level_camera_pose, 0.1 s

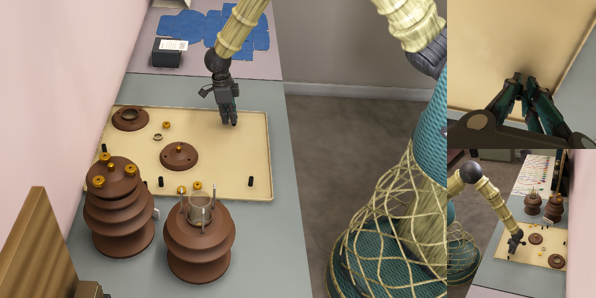R 64 927 1141, 21 98 -2, 10 0 100, 13. Base. Camera 1765, 3 69 73, 100 -5 0
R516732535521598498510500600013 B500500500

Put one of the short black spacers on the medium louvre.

R516732535521598498510500600009
